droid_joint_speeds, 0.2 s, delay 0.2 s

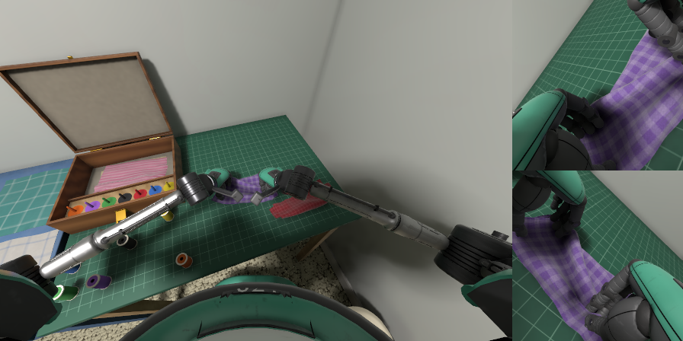R joints 35 40 -63 117 20 -64 44, 416 -35 34, 2 3 -100, 89 45 3, 0, tips 15 38 125, 21 52 126, 4 50 125, -12 47 122, -28 49 109. L joints 21 43 -50 118 11 -64 47, 433 113 16, 7 1 -100, -97 22 -6, 43, tips 15 -18 123, 21 -76 125, 4 -76 126, -13 -76 122, -28 -78 109. Torso joints 301. Base. Head 0 48. Camera 108 0 549, 61 0 -79, 0 -100 0

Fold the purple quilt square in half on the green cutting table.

[0.00, 0.00, 0.00, 0.00, 0.00, 0.00, 0.00, 1.00, 0.000, 0.000, 0.000, 0.000, 0.000, 0.000, 0.000, 0.000, 0.000, 0.000, 0.000, 0.000, 0.000, 0.000, 0.000, 0.01, 0.00, 0.00, 0.00, 0.01, -0.01, 0.00, 0.49, 0.005, -0.009, 0.007, 0.000, 0.000, 0.000, 0.000, 0.000, 0.000, 0.000, 0.000, 0.000, 0.000, 0.000, 0.000, 0.000, 0.000, 0.000, 0.00, 0.00, 0.00]
